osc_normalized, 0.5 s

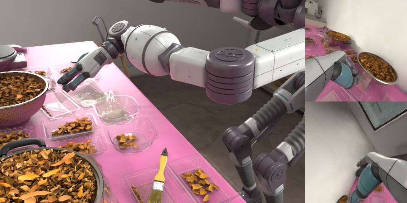R 652 -298 1194, 91 20 -36, 22 -98 0, 119, tips 21 -14 152, 30 130 154, 6 130 155. L 900 -169 860, 69 -34 -64, -45 -89 0, 0, tips 19 -50 153, 31 -59 154, 5 -64 154. Camera 1079 800 1330, -41 -77 -49, -90 44 5

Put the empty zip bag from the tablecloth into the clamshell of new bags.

[0.000, -0.001, 0.000, 0.000, 0.000, 0.000, -1.00, 0.000, 0.000, 0.000, 0.000, 0.000, 0.000, 0.000, 0.000, 0.000, 0.013, 0.002, -0.267, 0.000, 0.000, 0.000, 0.99, 0.000, 0.000, 0.000, -0.004, 0.007, -0.006, 0.000, 0.000, 0.000]
